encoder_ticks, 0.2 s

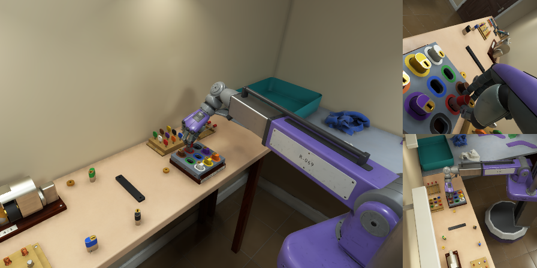R joints -10 90 167 42 -90 -112, 667 231 87, 20 15 -97, -45 89 4, 12, tips 15 35 122, 23 62 122, 6 61 122, -8 29 64, -17 31 56. Torso joints 644. Base. Camera -134 577 684, 76 -37 -54, -39 -92 8
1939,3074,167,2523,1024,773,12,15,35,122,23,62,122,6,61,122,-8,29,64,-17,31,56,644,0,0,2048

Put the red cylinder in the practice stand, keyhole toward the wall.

1939,3062,167,2522,1033,767,0,15,47,117,23,58,122,6,54,119,-8,29,63,-16,31,58,644,0,0,2048
